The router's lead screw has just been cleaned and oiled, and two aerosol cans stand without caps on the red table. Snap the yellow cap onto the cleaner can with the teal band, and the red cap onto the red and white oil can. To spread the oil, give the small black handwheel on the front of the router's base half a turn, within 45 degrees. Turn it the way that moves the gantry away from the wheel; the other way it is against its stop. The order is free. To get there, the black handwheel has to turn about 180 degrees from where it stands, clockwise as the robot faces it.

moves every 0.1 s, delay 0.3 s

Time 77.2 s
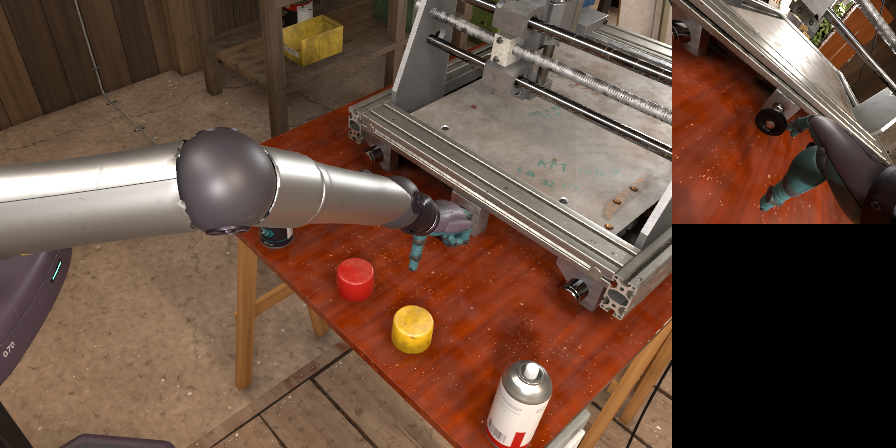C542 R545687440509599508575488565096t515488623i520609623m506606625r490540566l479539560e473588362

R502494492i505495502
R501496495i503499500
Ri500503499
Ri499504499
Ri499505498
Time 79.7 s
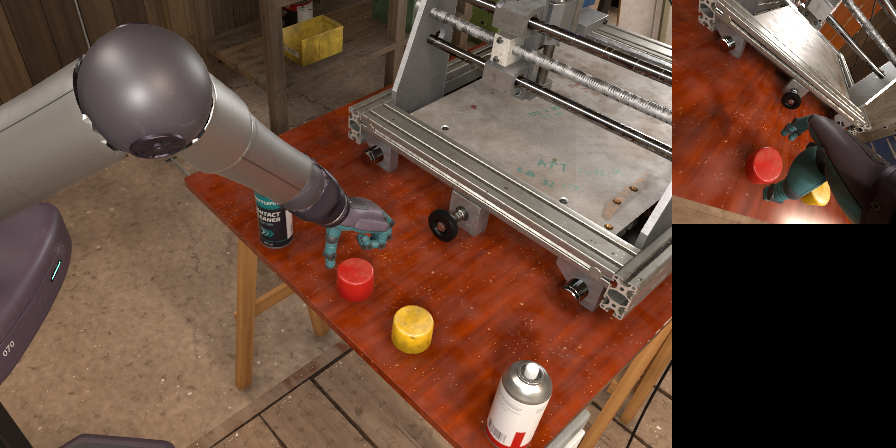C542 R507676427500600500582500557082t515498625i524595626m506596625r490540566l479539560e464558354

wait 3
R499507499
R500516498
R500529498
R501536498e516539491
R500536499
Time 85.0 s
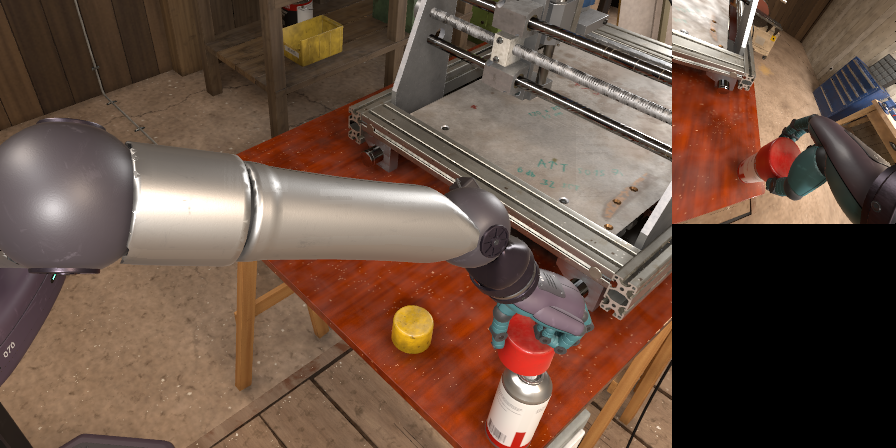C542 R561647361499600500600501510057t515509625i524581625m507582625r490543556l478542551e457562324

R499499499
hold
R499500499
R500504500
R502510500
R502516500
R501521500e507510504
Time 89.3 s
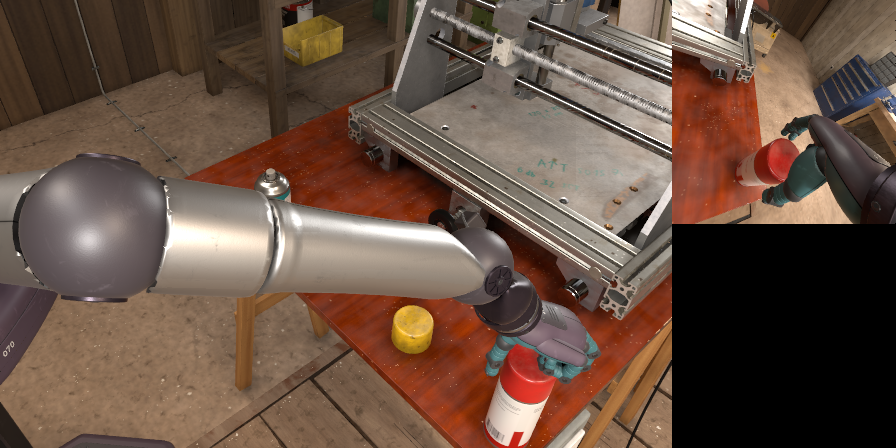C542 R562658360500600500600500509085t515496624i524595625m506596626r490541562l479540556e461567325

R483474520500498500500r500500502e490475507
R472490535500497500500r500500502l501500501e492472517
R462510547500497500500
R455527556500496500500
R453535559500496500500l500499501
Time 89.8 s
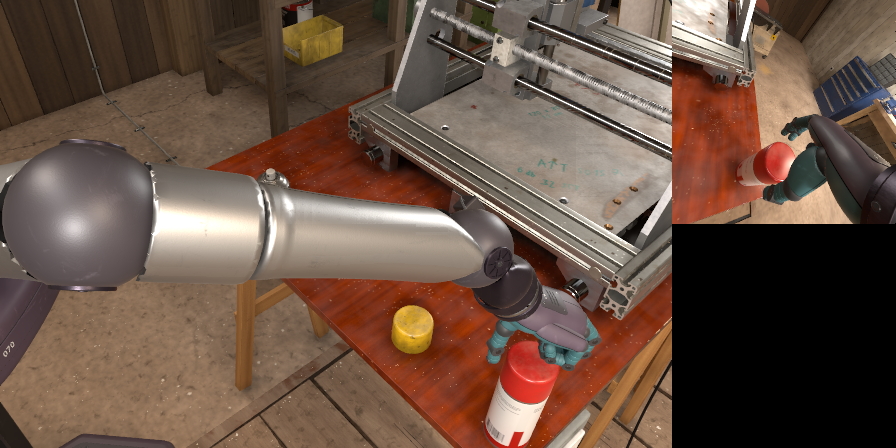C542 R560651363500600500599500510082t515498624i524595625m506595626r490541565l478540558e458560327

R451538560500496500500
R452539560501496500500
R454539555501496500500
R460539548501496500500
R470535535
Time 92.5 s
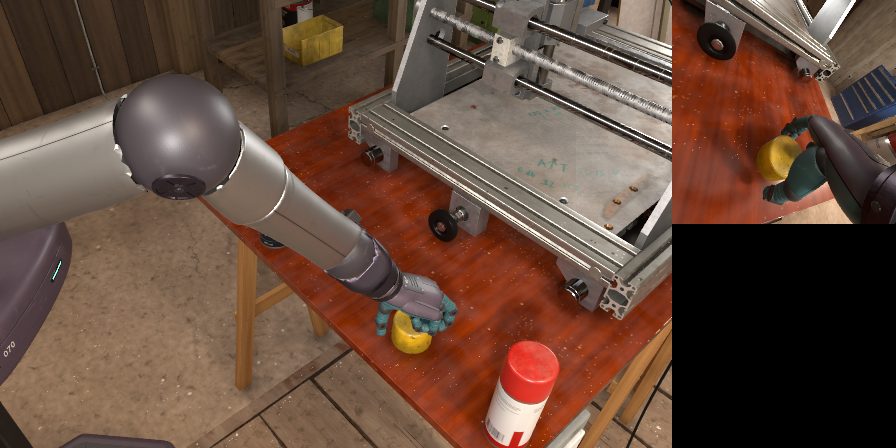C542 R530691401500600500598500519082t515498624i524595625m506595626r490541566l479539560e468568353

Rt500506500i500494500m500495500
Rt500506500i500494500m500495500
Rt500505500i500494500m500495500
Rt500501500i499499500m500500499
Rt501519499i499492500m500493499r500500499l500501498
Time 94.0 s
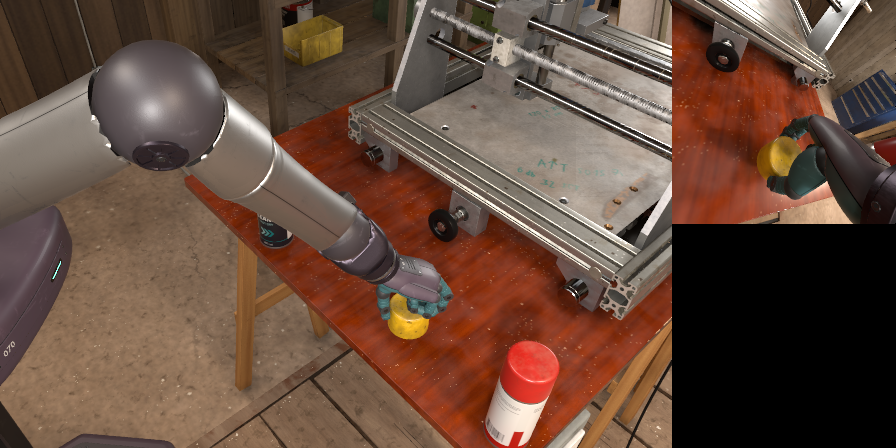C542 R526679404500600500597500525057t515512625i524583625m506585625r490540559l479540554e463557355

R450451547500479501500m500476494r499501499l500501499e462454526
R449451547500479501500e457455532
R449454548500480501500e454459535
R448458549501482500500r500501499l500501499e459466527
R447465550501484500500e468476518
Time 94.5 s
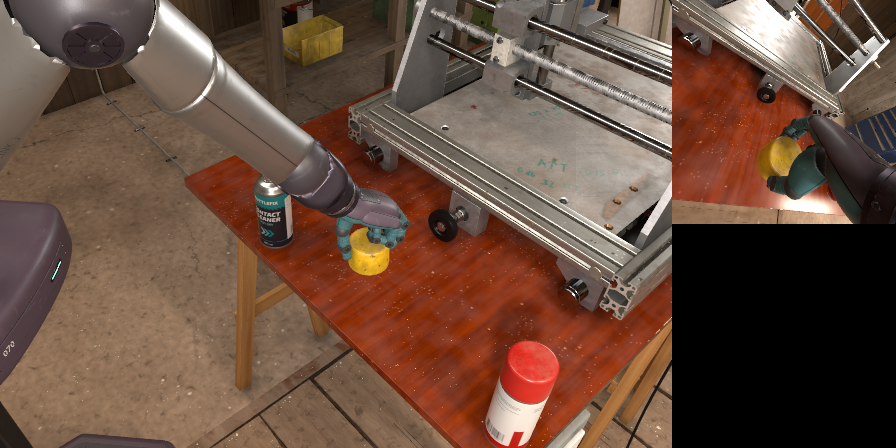C542 R508660422500600500587500549057t515512625i524583625m506585625r490542557l478541552e450539364

R446472550501486500500e477483512
R446481550500489500500e482489515
R447488549500491500500e484493521
R449496547500494500500
R453501544500496500500
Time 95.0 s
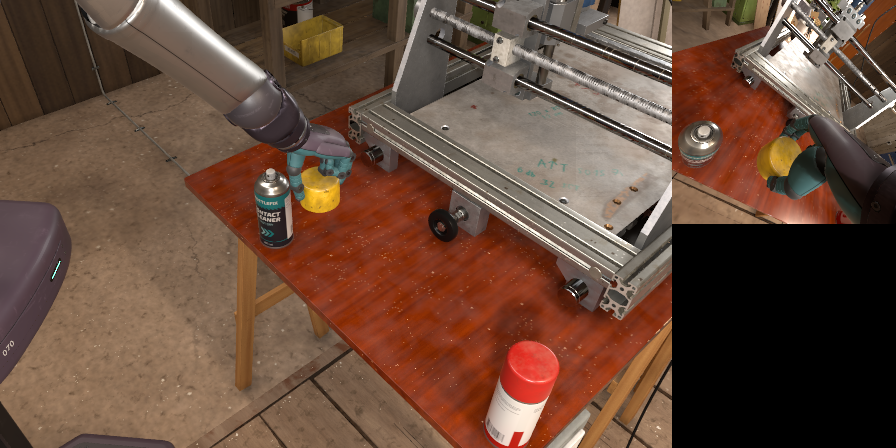C542 R489647441500600500575500567057t515512625i524583625m506584625r490543556l478542551e437529372

R462503536
R472504526
R483503515501499500500
R490501507
hold
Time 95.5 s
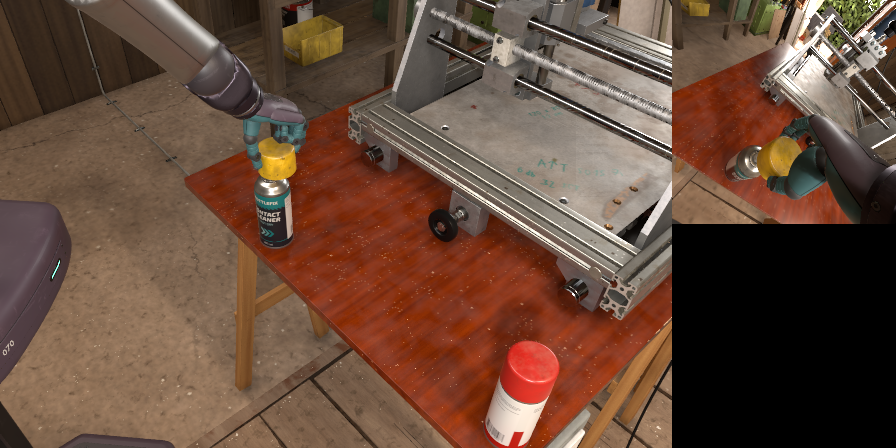C542 R472647457500600500571500571057t515512625i524583625m506584625r490543556l478542551e432529381

hold
R499499500500500500500
hold
hold
hold
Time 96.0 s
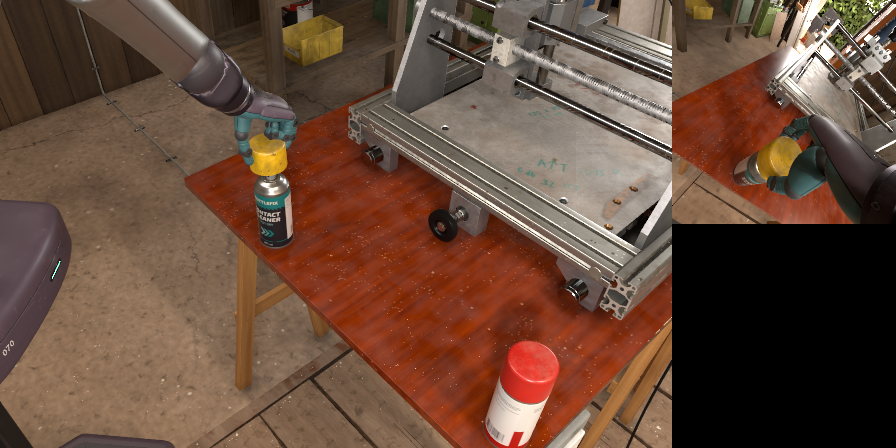C542 R470647459500600500570500571057t515512625i524583625m506584625r490543556l478542551e432529383

R499506498
R499513497
R499521497
R499524498
R500523499
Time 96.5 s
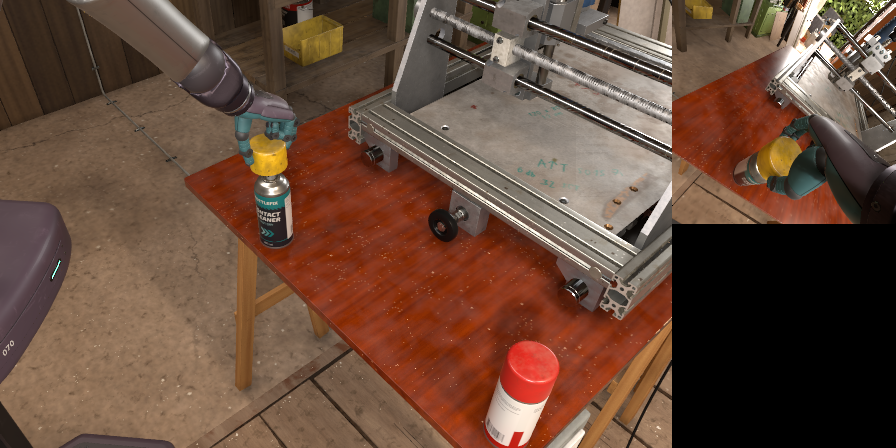C542 R470649459500600500570500571057t515512625i524583625m506584625r490543556l478542551e433530383

R499520499
R499517500
R499516499
R499517499
R499517499
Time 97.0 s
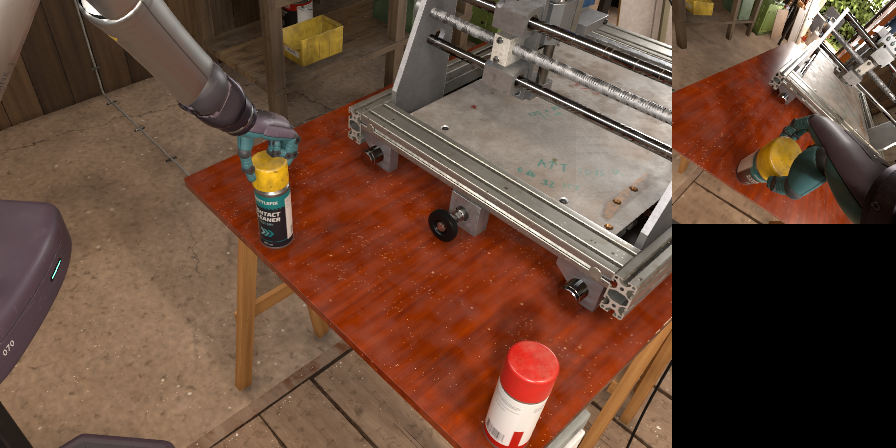C542 R470657459500600500570500571057t515512625i524583625m506584625r490543556l478542551e439535385

R499518499t504547485i498476496
R498515498
R498509498
R498502498
R498496498
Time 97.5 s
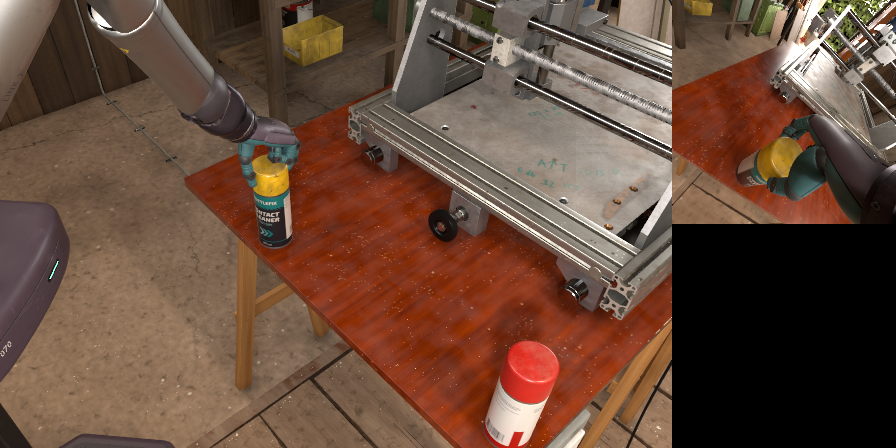C542 R470659459501600501570499571057t515510624i524581625m506583624r490543556l478542551e442537385

R498491498
R498490498
hold
hold
hold
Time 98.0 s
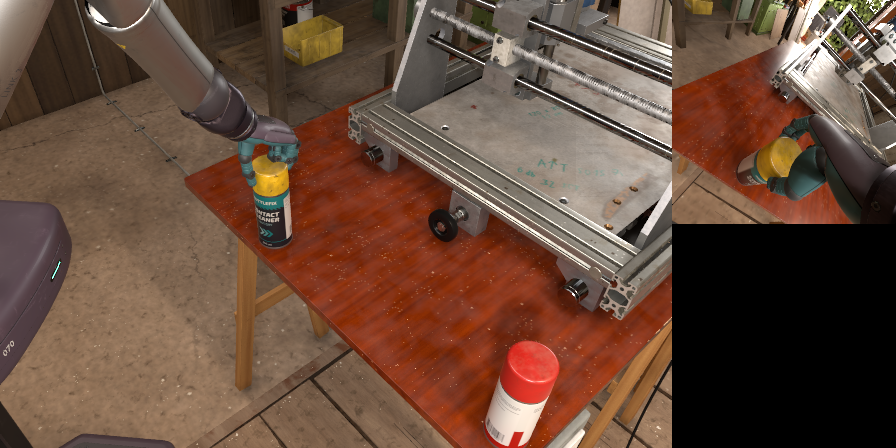C542 R470658459500600500570500571057t515511624i525582625m506584625r490543556l478542551e440536386

hold
hold
R499502499t505551482i497474495m500475493
R499506499t505553482m500474493
R499511499t505553481i497473495
R499515499m499474493
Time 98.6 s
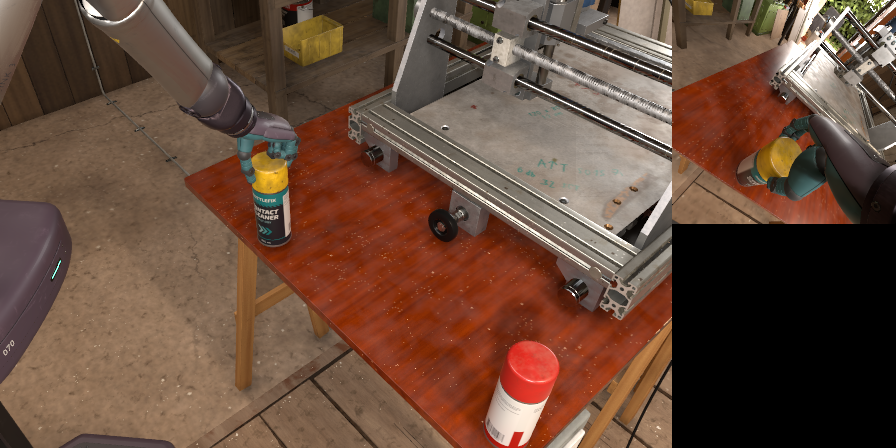C542 R470657459500600500570500571057t515511624i525582625m506584625r490543556l478542551e439534385

R499517499
R499521499
R500521499
hold
hold
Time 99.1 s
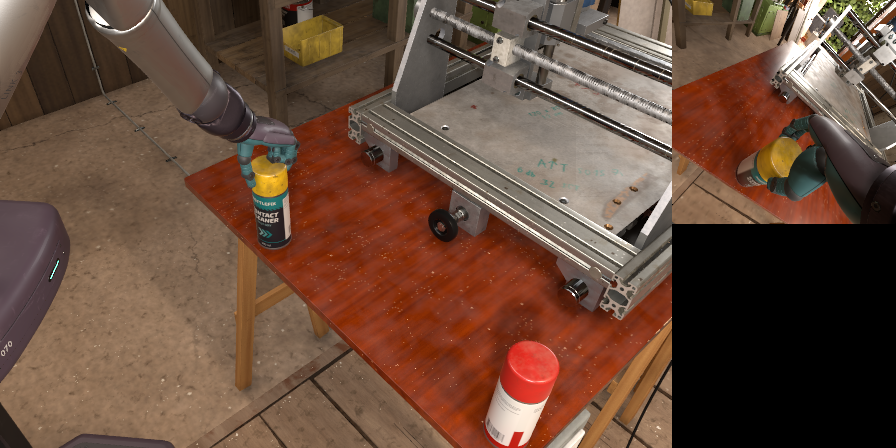C542 R470659459501600501570499571057t514509624i524580625m506582624r490543556l478542551e442537386

R499517498
R499509498
R499501498
R499495498
R499490498
R499490498
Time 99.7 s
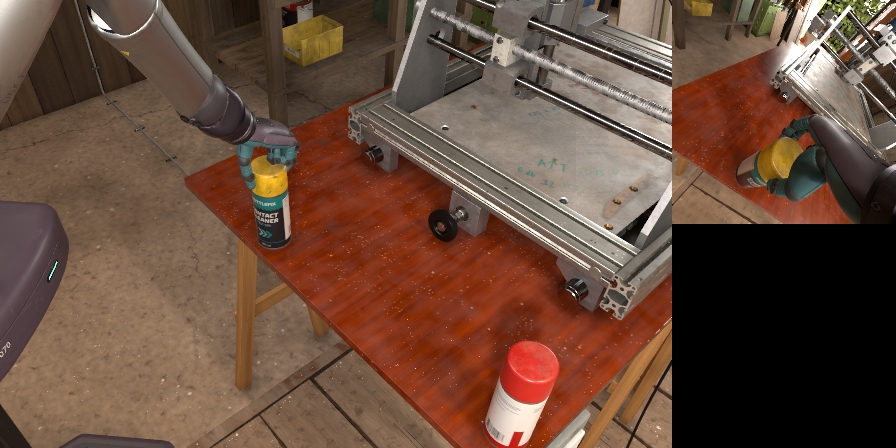C542 R470660459501600501570499571056t514509624i525579625m506581623r490543556l478542551e442537386

hold
hold
hold
R499497499
hold
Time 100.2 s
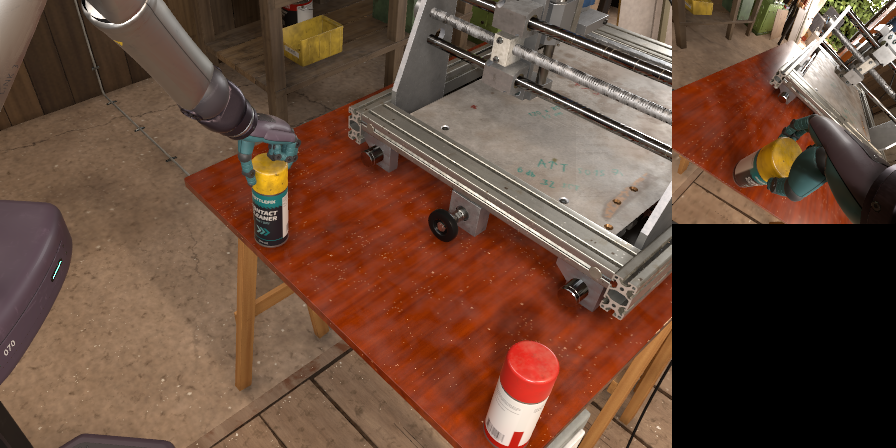C542 R470657459500600500570500571057t514510624i525580625m506583625r490543556l478542551e438535386

hold
hold
hold
R499501499
R499503500
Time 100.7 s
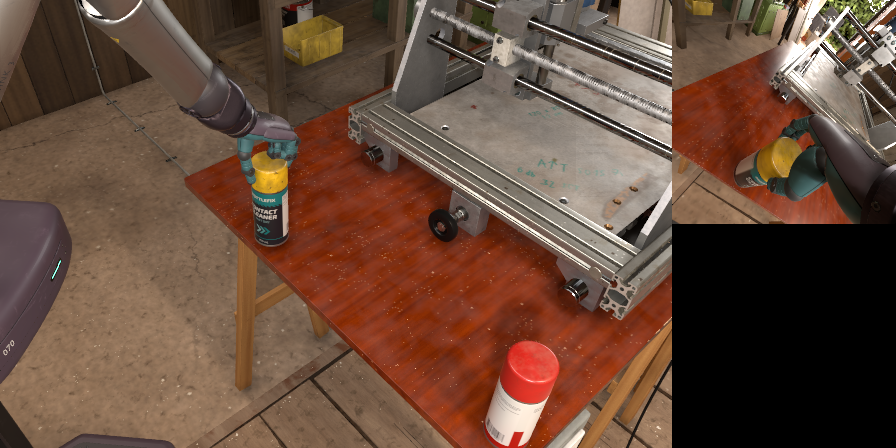C542 R470657459500600500570500571057t514510624i525581625m506583625r490543556l478542551e438534386

R499509499
R499513499
R499518499
R499521499
R500522498
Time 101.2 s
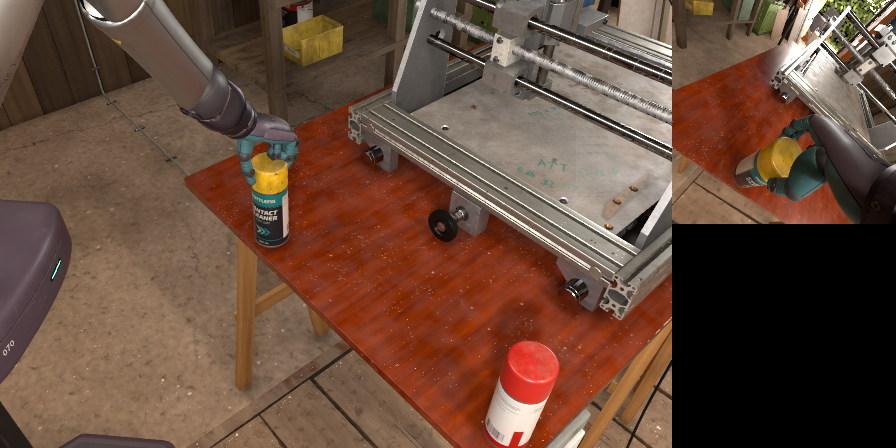C542 R470659459500600500570500571057t514510624i525581625m506583625r490543556l478542551e440536386

hold
hold
R502516498
R502507497e505505498
R502497497
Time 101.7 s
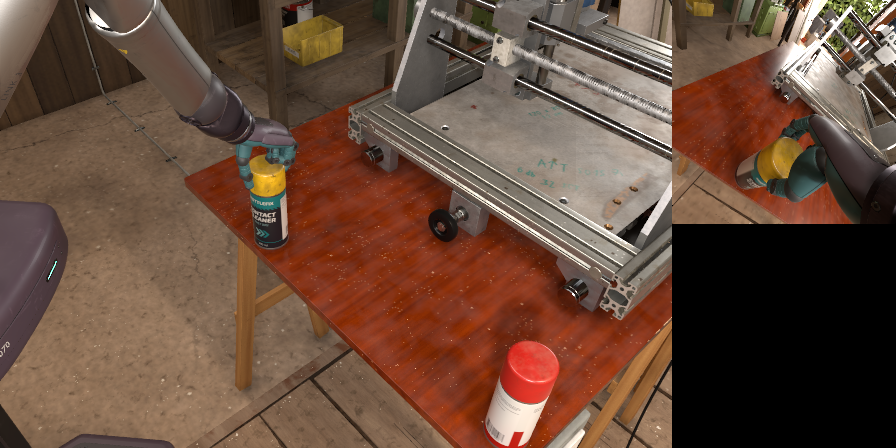C542 R469660459501600501570499571056t514508624i525578625m506580623r490543556l478542551e442538386

R502490497
R501486498
R499487498
R498488499
hold
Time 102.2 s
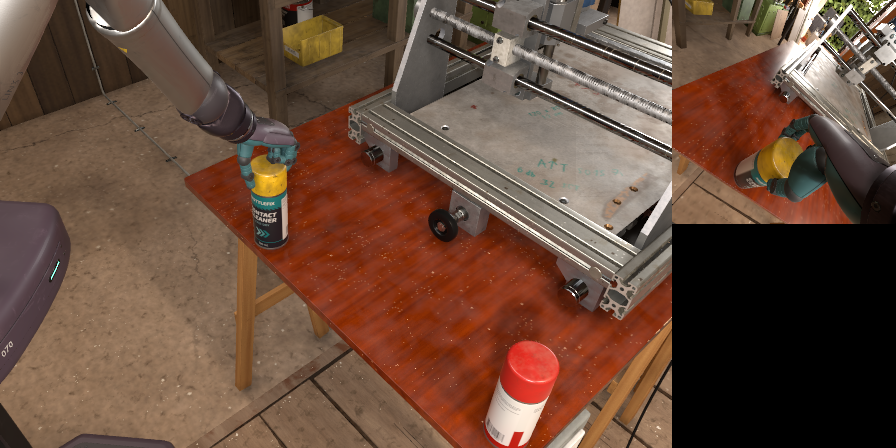C542 R470659459500600500570500571057t514509624i525580625m506582624r490543556l478542551e440536386

hold
R499498499
hold
hold
R499502498500500496500
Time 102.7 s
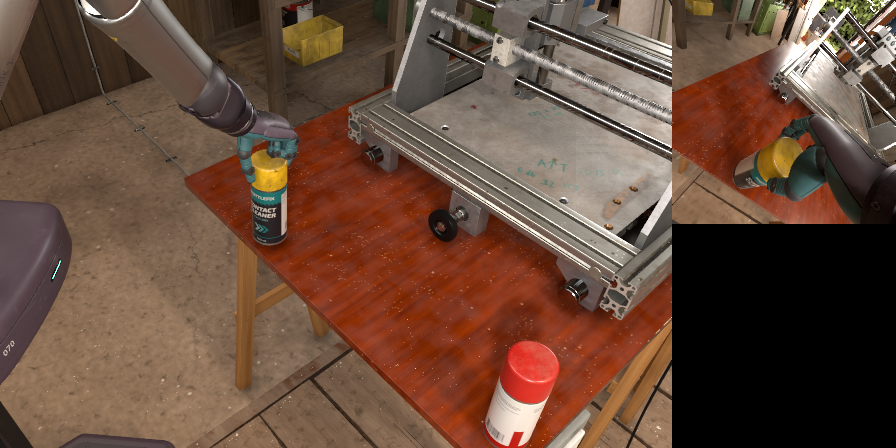C542 R470656459500600500570500571057t514510624i525580625m506582624r490543556l478542551e438534386

R499505500501500493500
R498508500502500493500
R498508501
R498506500
hold
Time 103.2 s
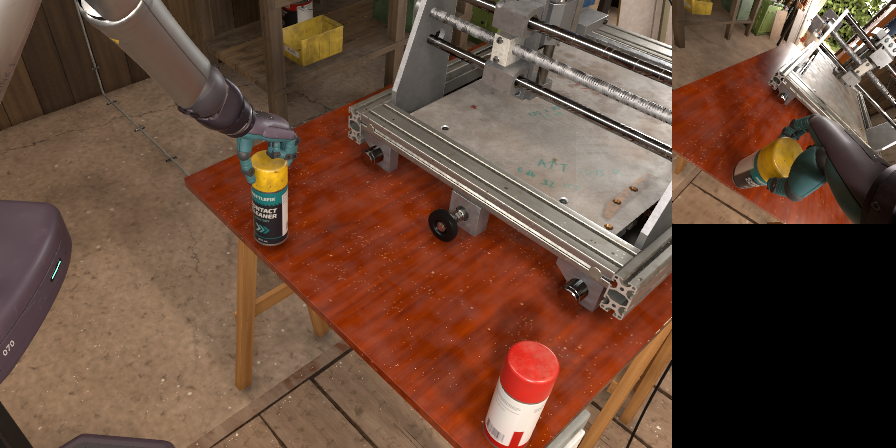C542 R470657459504600500570497571057t514510624i525580625m506582624r490543556l478542551e440536385

hold
hold
hold
R500500499t504542490i497480496m500480495
Rt501515499i499493499m500493499
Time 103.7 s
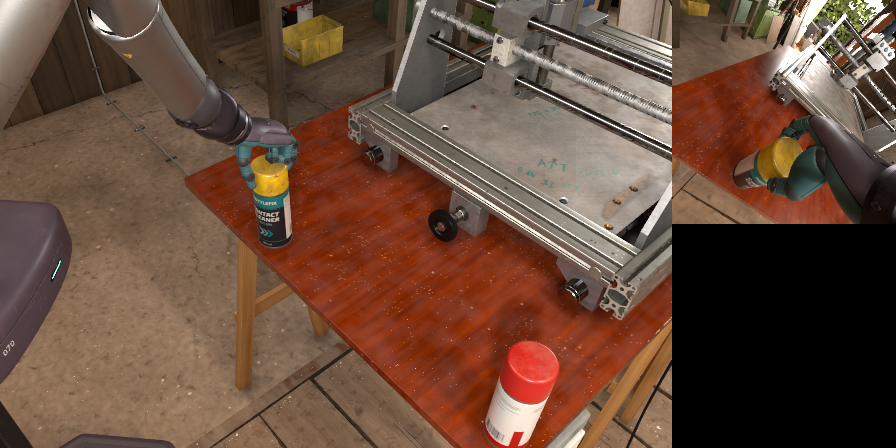C542 R470660459506600502570494571057t514509624i525580625m506582624r490543556l478542551e443538385

Rt500499500i500501500m500501500
Rt500497500i500503500m500503500
Rt500496499i500505500m500505500
Rt501485499i499516500m500517501r500500503l501498502
Ri499518499m500518500r500499504l500499503
Rt501492500i499511499m500510500r500498507l501498505
Rt500500501i499502500m500499500r500499504l500499503
Rt500502501m500497500r500501503l501498503
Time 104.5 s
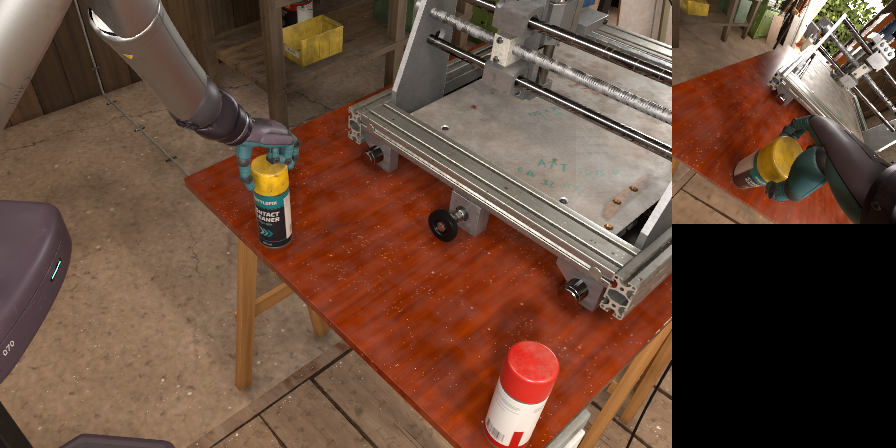C542 R470660459506600502570494571081t515498624i525593626m506595626r490542558l478541552e443538385

R499497499r500500502l501499503
R499489499t500501500i500499500r500500502
R498477499
R497459497r500499501l500500501
R493445493r500499501l500500501
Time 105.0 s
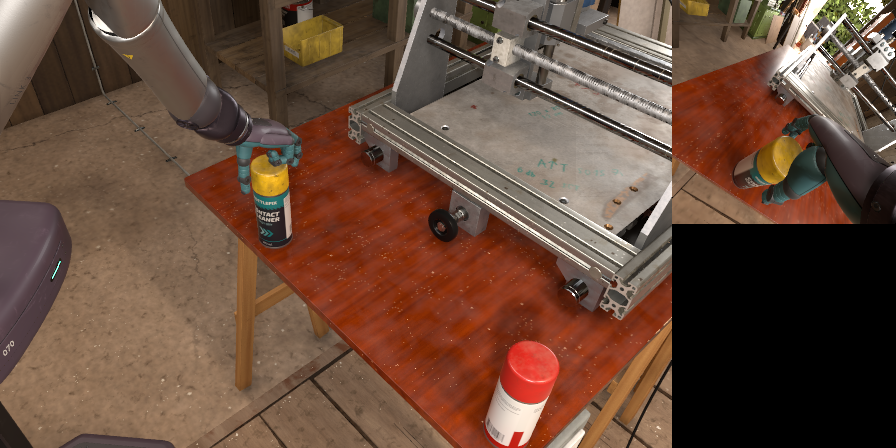C542 R470660459506600502570494571089t515495624i523599626m506599625r490541564l479539558e442538385

R487438485r500499501
R480439478
R479450476
R481463479
R488479486
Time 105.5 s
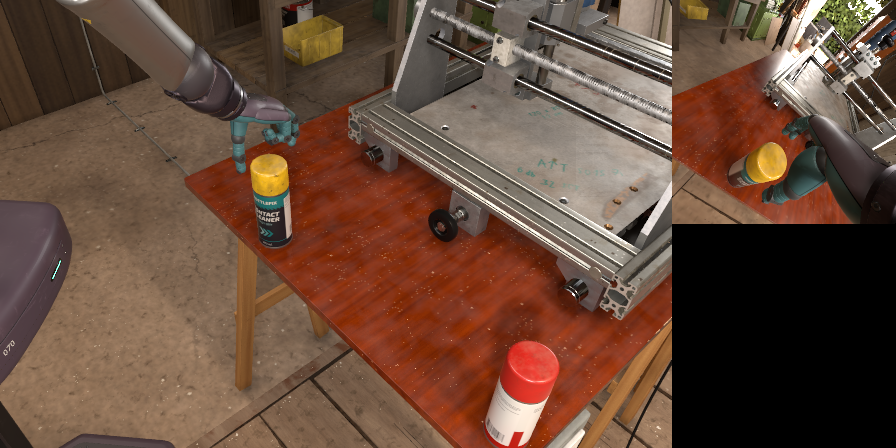C542 R468643457507600502570494571088t515495624i523598625m506599625r490540566l479539559e424523380

hold
R497496497
hold
hold
hold
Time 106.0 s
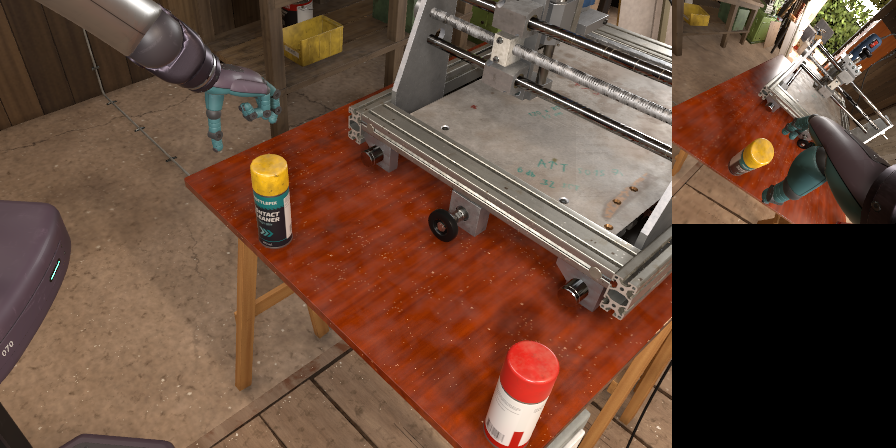C542 R463631451507600502570494571088t515495624i523598625m506599625r490540566l479539559e414518373

hold
hold
hold
hold
hold
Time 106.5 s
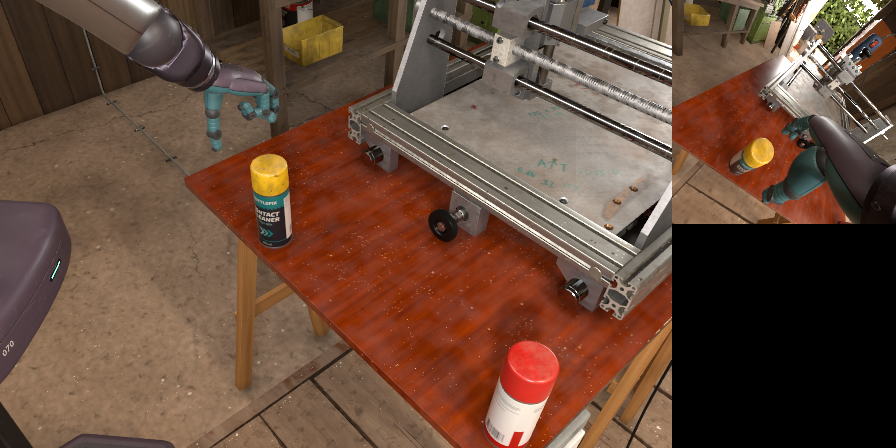C542 R463631451506600502570494571088t515495624i523598625m506599625r490540566l479539559e413518373

hold
hold
hold
hold
hold
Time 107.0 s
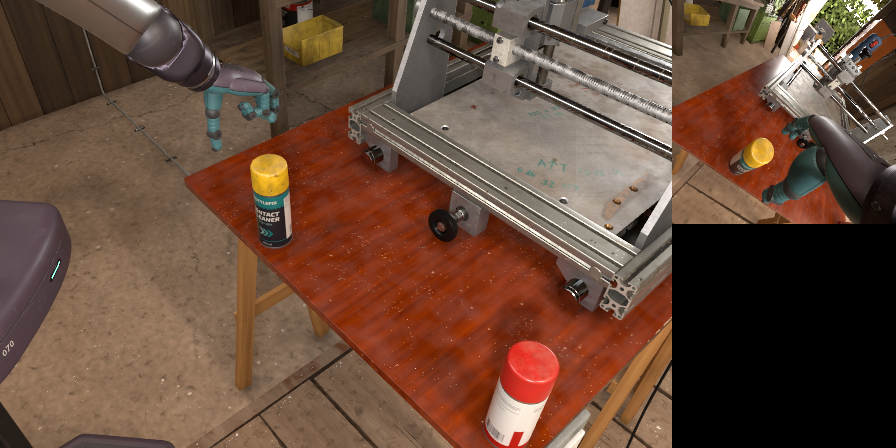C542 R463631451506600502570494571088t515495624i523598625m506599625r490540566l479539559e414518373

done
